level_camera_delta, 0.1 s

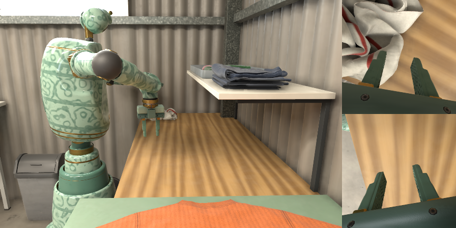R -85 338 1060, 1 100 1, 98 -1 18, 43. L -100 365 1759, 29 95 10, 26 3 -96, 40. Base. Camera 1229, 0 23 97, 100 0 0

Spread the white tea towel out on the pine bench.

L491523495500500499497 B500500500
